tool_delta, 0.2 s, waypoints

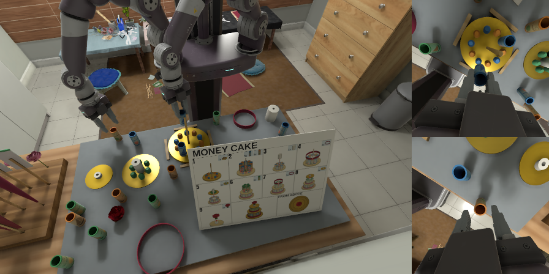R -413 613 522, 15 98 -10, -54 -1 -84, 44. L -111 563 537, 9 99 -14, -82 -1 -58, 26. Base. Camera 725, -2 81 59, 100 3 0

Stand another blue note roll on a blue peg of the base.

R499499508500500501500 L504498504500500500498 B500500499
